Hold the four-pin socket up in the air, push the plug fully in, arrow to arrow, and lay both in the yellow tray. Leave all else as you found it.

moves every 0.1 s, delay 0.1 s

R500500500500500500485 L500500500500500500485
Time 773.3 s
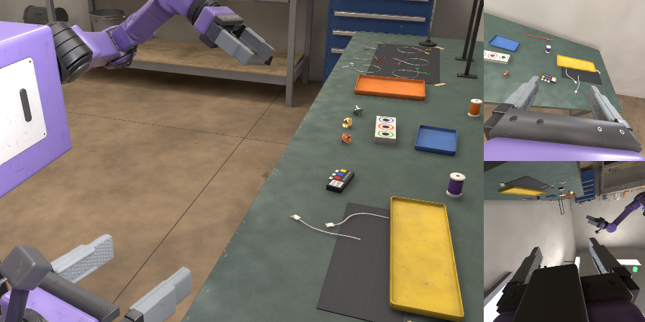C527 R475581352554507584416501554094e363565308 L509568489574550455458483411094e420583567

R507502506497502494500 L502507494503501503500
R518504516492504485479 L506518483509502507482
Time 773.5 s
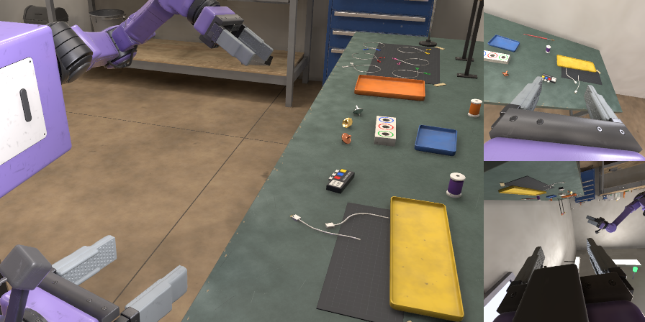C527 R475581352554507584416501554079e362565308 L509568489574550455458483411079e420583567

R530507527486507475500 L510529472514504512500
R539510534481510468485 L513538464518506515485
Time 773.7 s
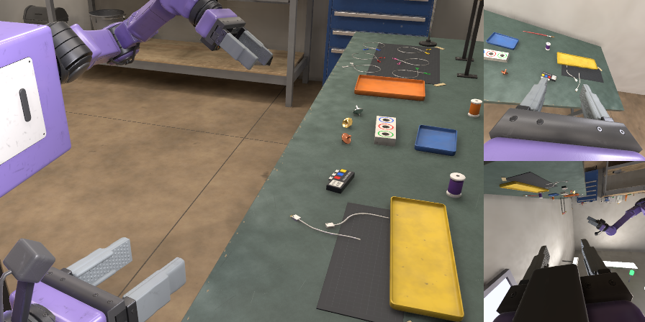C527 R478581355556506583417511555064e364564308 L510570486572555457457485411064e422581567

R543511537478512465500 L514542461520507517500
R545512539476513464486 L513543459521508518486
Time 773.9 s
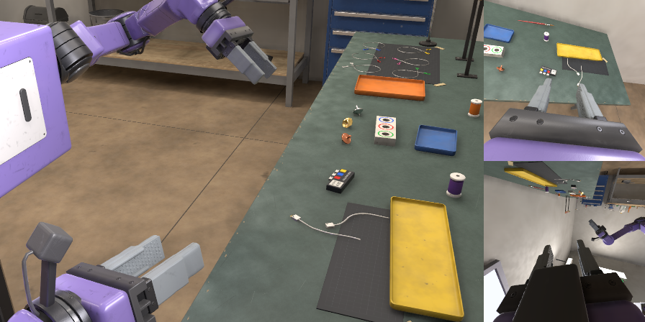C527 R484583360561503579424531557049e368564308 L513576481565565460455490411049e430574566

R544512540474514465500 L512543459521509519500
R545512540473514466488 L512543459520509519488
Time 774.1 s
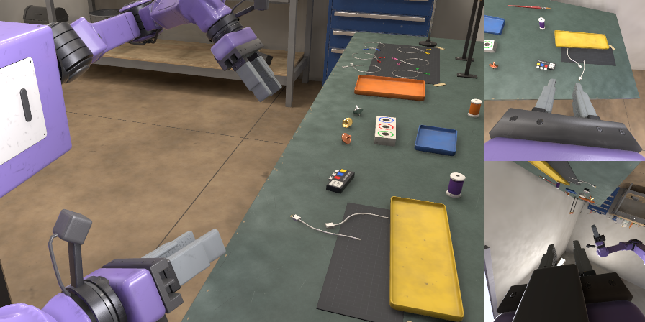C527 R491585367567501574436552557035e373565308 L515583474556575466452496412035e439566563

R545512540472515467500 L512542459519510519500
R545512541471515468500 L512542459518510520500
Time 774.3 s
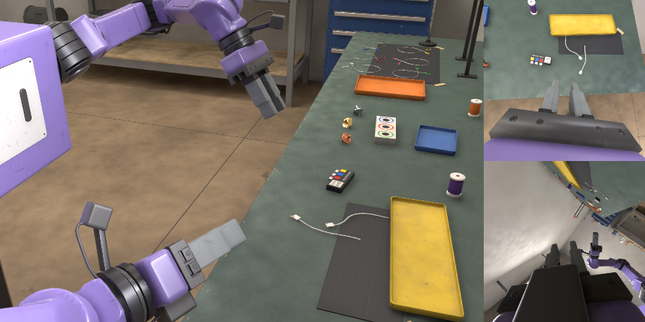C527 R499586373572498569452571552023e380568308 L517590468546584472448500415023e449558558

R544512541470516469500 L512542459518510520500
R544512540469517470500 L511542459517511521500
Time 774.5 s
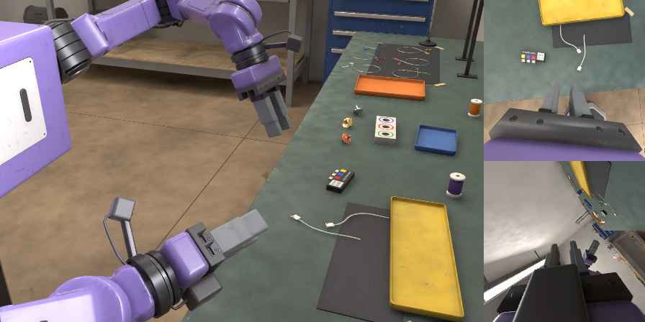C527 R506588380577495564470585542023e387574310 L519597461535591479443503418023e458552550

R544511538468518472500 L510543461516511521500
R544511535468519473500 L509545464515511521500
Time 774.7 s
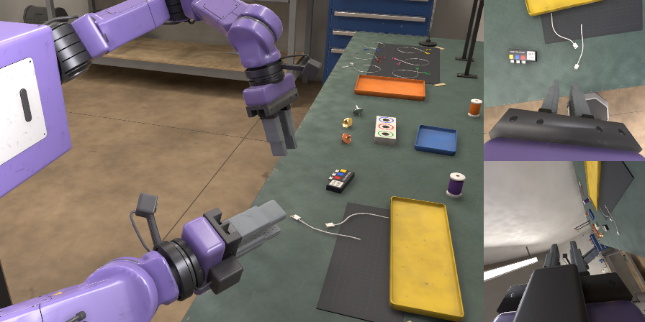C527 R513590387581493559488595528023e393586314 L521604455523596486438504422023e466548539

R542511531470519476500 L507546473513510518500
R538510527472518479500 L503545483509508514500
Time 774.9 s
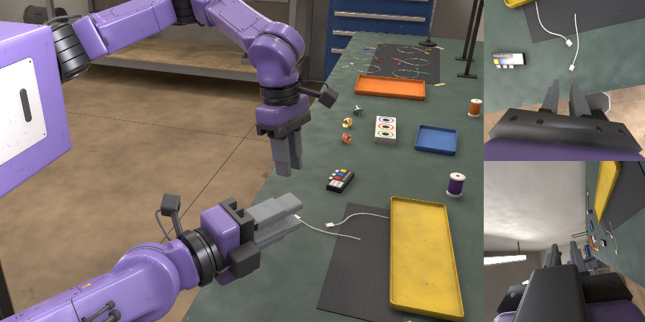C527 R520592393584490553504599512023e398600322 L522611449511599494433503426023e473546528

R528508520479514485500 L501535492505505509500
L499521498
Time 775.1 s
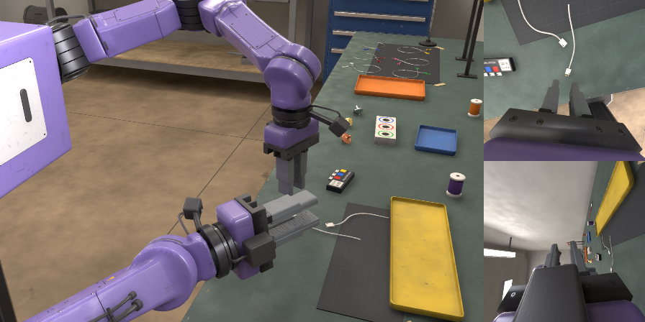C527 R526593397588488546516599496023e402611332 L523618446503600499430501429023e477548519

R506502506494505496500
hold
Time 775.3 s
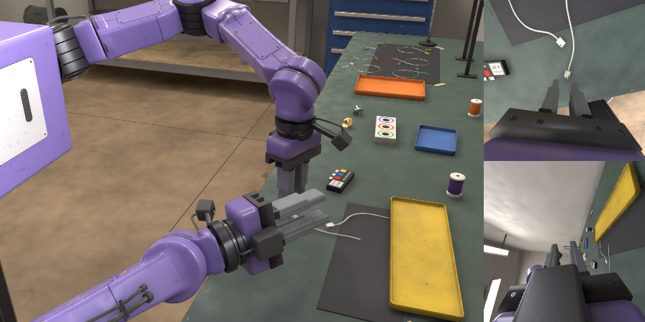C527 R528594399589487543520597488023e405616339 L523622446500600500429500430023e478550516

R500500500
hold
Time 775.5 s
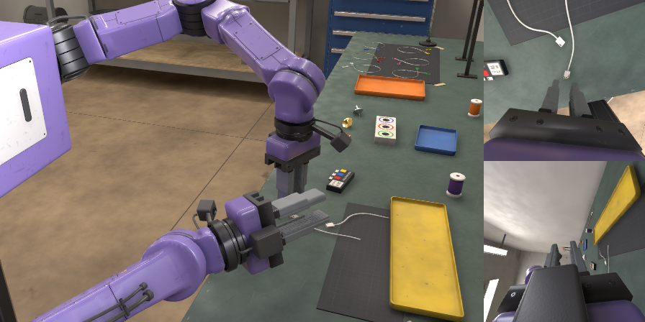C527 R528594400590487542521597487023e405617341 L522622446500600500429500430023e478550516

L501502500500501500494
L501509498500505500500
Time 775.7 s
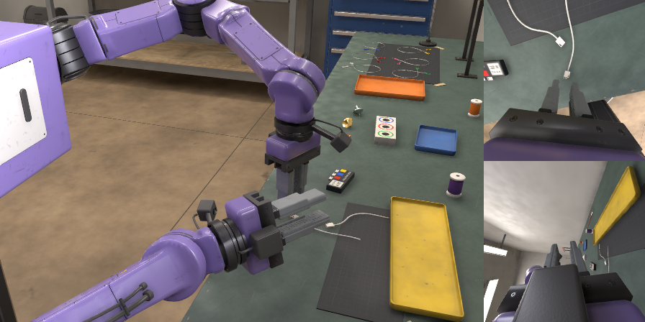C527 R528594400590487542521597487023e405617341 L522622446500600500429500430023e478550516

L501517497500508500500
L500521497500508500500
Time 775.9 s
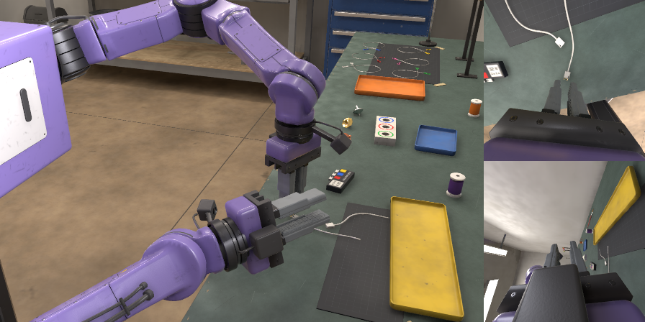C527 R528594400590487542521597487023e405617341 L523623446500600500427500432017e479550516

L500520498
L500516500
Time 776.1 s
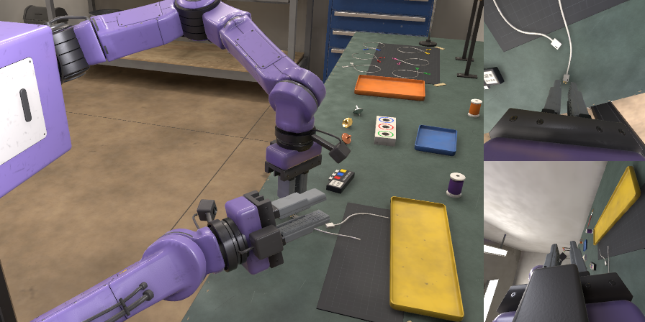C527 R528594400590487542521597487023e405618341 L523627445500600500424500435017e479552515

L500511500
L500507500
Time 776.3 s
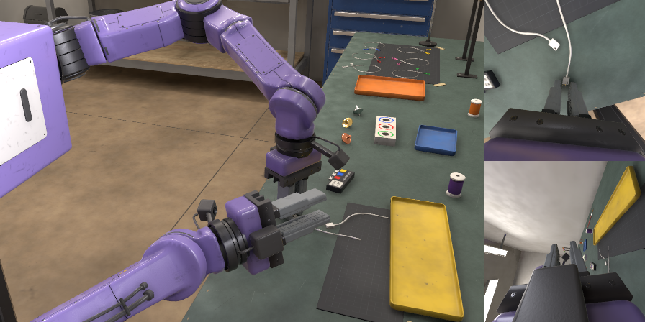C527 R528594400590487542521597487023e405618341 L523629445500600500423500436017e480553514

hold
hold
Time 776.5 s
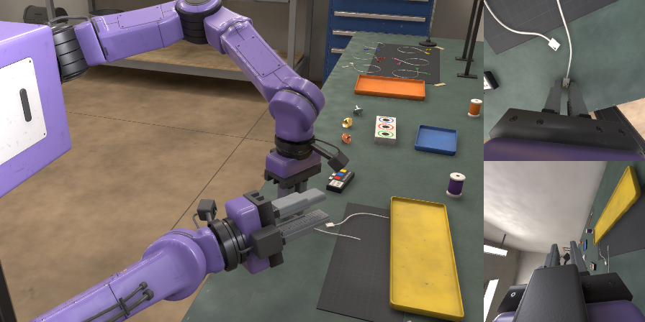C527 R528594400590487542521597487023e405617341 L523630446500600500423500436017e480553514

hold
L500502500
L500502500500500500495
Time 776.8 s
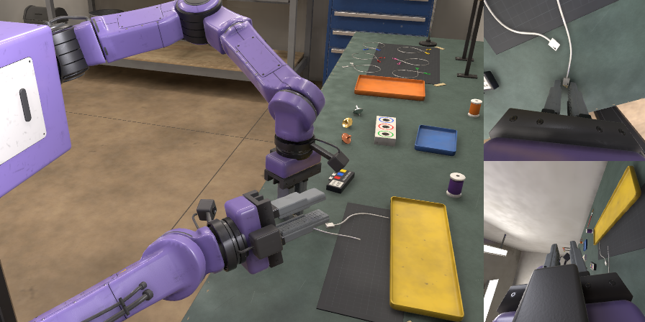C527 R528594400590487542521597487023e405617341 L523630446500600500423500436017e480553514

hold
L500502500500500500488
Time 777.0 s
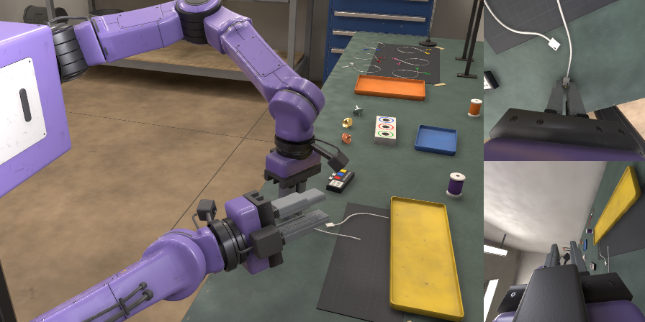C527 R528594400590487542521597487023e405618341 L523630446500600500423500436012e480553514

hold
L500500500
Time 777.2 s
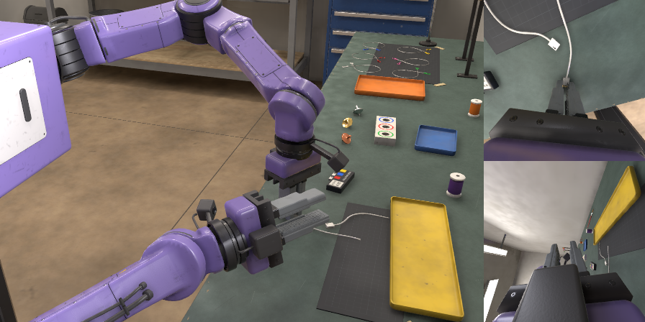C527 R528594400590487542521597487023e405618341 L523630446500600500423500436010e480553514

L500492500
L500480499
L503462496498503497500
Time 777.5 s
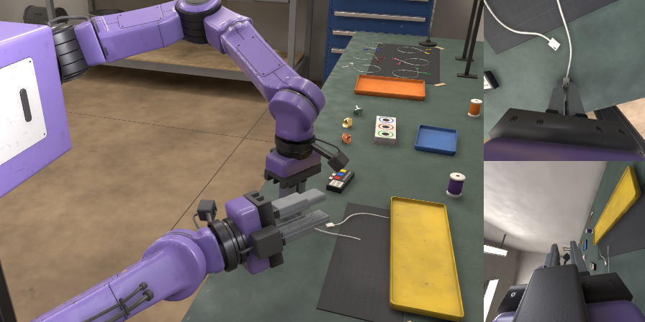C527 R528594400590487542521597487023e405618341 L523629446500600500423500436010e480553514

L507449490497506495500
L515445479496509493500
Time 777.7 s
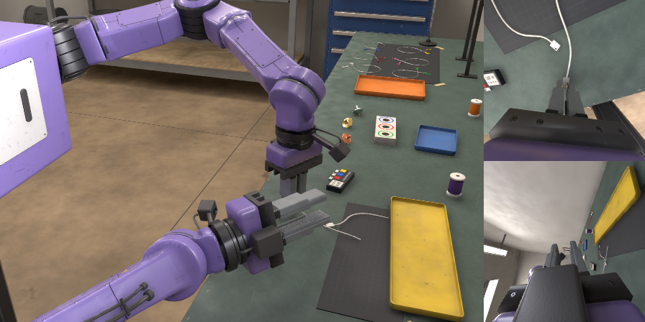C527 R528594400590487542521597487023e405618341 L523623445501600499422500437010e479551515

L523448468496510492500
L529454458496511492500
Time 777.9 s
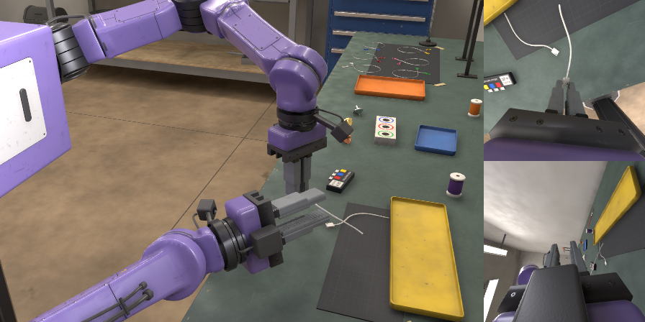C527 R528594400590487542521597487023e405617341 L526614442505600497419502441011e478548514

R503500501 L533460452496511491500
R516498507 L536463448496511490500
